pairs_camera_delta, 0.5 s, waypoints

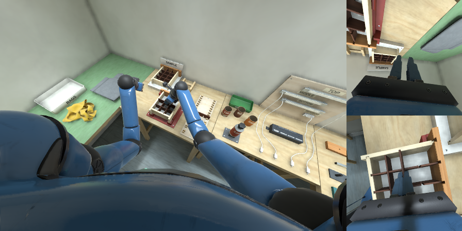R -48 -98 851, -42 27 87, 48 -75 46, 4. L -230 -191 774, -3 -15 99, -97 -25 -7, 18. Base. Camera 771, 0 -52 -85

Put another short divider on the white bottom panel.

R: position x=+0 y=+6 z=+10 rotation rx=+0.0 ry=-0.2 rz=+0.1 grip=-4 | L: position x=+0 y=+1 z=+0 rotation rx=+0.0 ry=+0.1 rz=+0.0 | base forward=+0 left=+0 turn_left=+0.0
